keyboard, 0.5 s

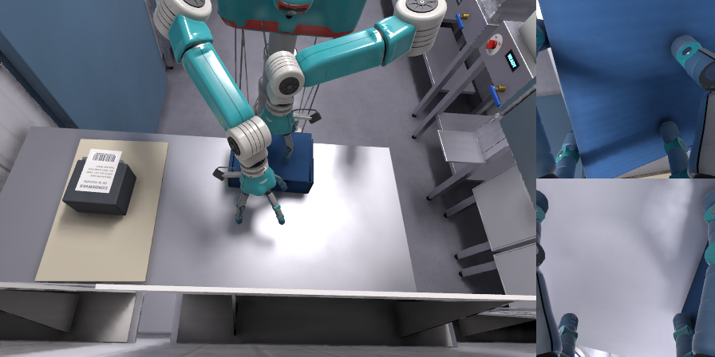R 44 698 282, 19 95 -26, 77 2 64, 126, tips 0 -73 123, 73 0 123, 0 72 123, -72 0 123. L 67 653 428, -1 99 -13, 66 -9 -74, 101, tips 0 51 127, 66 0 121, 0 -63 123, -54 0 127. Base. Camera 1649, 7 89 45, 100 -8 0

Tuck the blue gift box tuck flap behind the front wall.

L> w3 x14 thumb -1 -1 0 index -1 0 2 ring 4 1 0
